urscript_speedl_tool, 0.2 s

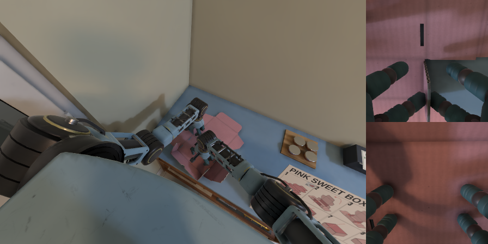R 102 761 247, 0 100 0, -70 0 71, 70, tips 18 -43 129, 19 43 129, -19 43 129, -19 -43 129. L 72 726 400, 0 100 0, -70 0 71, 39, tips 18 28 131, 19 -27 131, -19 -7 127, -19 7 128. Base. Head 30 58. Camera 776, 0 85 53, 100 0 0

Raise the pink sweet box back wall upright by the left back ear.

speedl(in_tool([0.000, 0.000, 0.000, 0.00, 0.00, 0.00]), a=5) # right
rq_move(104) # right
set_thumb([0.000, 0.000, 0.000]) # right
set_index([0.000, 0.000, 0.000]) # right
set_middle([0.000, 0.000, 0.000]) # right
set_ring([0.000, 0.000, 0.000]) # right
speedl(in_tool([0.029, -0.003, -0.015, 0.00, 0.00, 0.00]), a=5) # left
rq_move(165) # left
set_thumb([0.000, 0.000, 0.000]) # left
set_index([0.000, 0.000, 0.000]) # left
set_middle([0.000, 0.000, 0.000]) # left
set_ring([0.000, 0.000, 0.000]) # left
set_base([0.000, 0.000, 0.00])
set_head([0.00, 0.00])
